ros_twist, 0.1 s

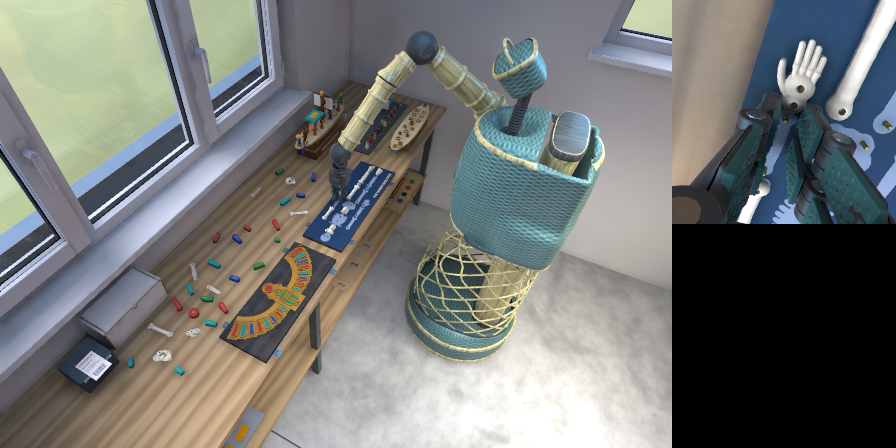R 632 193 33, 0 1 -100, -100 -3 0, 16. Base. Camera 42 1448 1348, 29 -61 -73, -90 -44 1

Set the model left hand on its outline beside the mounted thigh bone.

twist: {linear: {x: -0.005, y: -0.006, z: -0.021}, angular: {x: 0.00, y: 0.00, z: 0.00}}
gripper: {position: 0.013}
cmd_vel: {linear: {x: 0.000, y: 0.000}, angular: {z: 0.00}}
